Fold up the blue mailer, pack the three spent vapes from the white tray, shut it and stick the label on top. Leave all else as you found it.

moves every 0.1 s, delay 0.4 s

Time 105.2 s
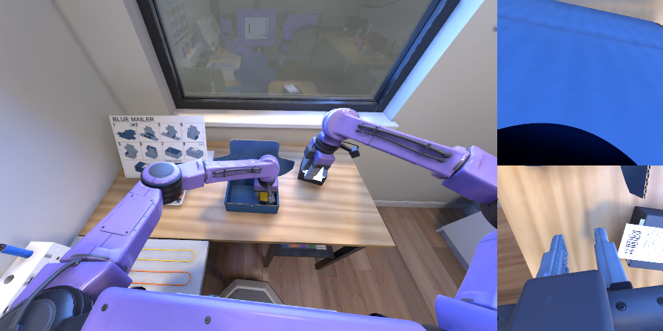C550 R555622342487599500505500600032e615562278 L519670345500600500600500494048e445592313 E505550

L495437500e485468506
L488433499e479466505
L470445498e463469502
L451462497e449478498
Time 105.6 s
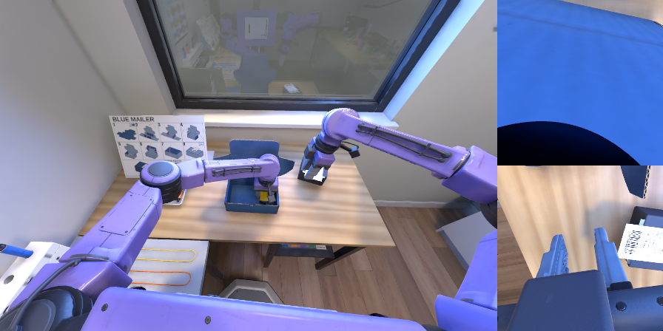C550 R555622342487599500505500600032e615562278 L519668345500600500600500494048e444591313 E505550

L435479497e436486492
L427490497e433493487
L424495497e434495482
L423497496499499501500e435496477
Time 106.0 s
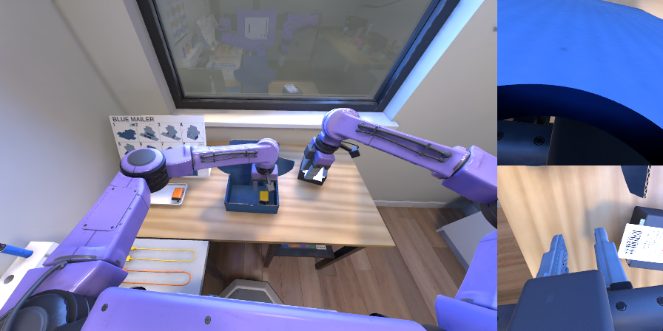C550 R554622342487599500505500600032e615562278 L514649345501600500600500494048e438581315 E505550

L424498496e437497472
L423498496499499501510e440499468
L423498497e443499464
L423499497e447500461
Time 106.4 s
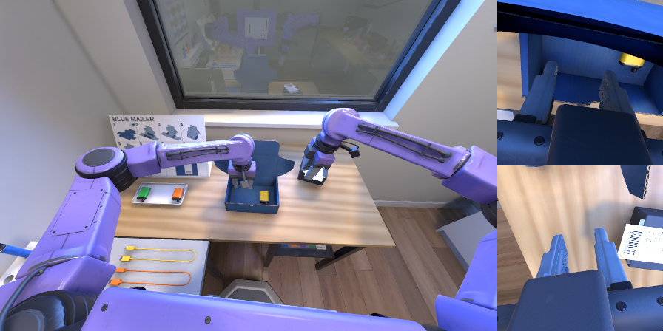C550 R555622342487599500505500600032e616562278 L493645344501600500600499494048e419578312 E505550

L423501499500499501500e453501460
Re500502500 L423503501e458501457
L423505504e462501459
L424506505e467503459
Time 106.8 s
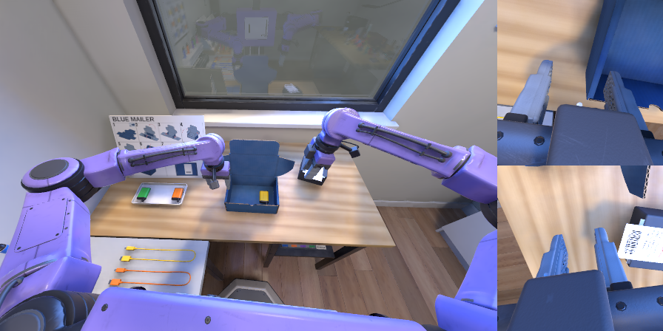C550 R555622342487599500505500600032e616562278 L469644343501600500600499495058e399577303 E505550

L424506506
L424506506499499500500
L424507506
L425506506
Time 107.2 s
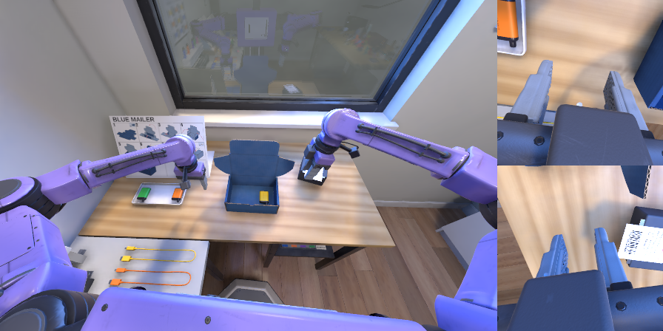C550 R555622342487599500505500600032e616562278 L446645344500600500600500495058e385577290 E505550

L425506506
L425506507
L425506507501499501500
L426508506
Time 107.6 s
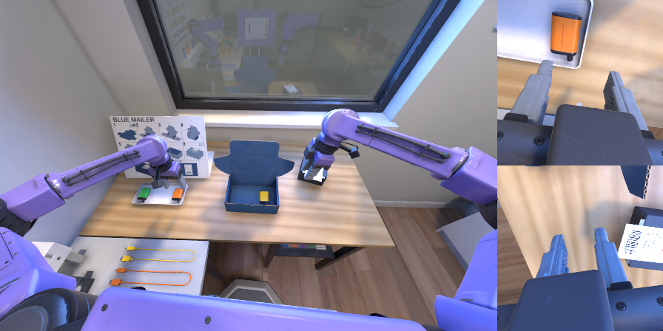C550 R555622342488599500505500600032e616563278 L423648346501600500600499496058e377578279 E505550

L434517505e497506491
L444526505
L463524503
L480516502
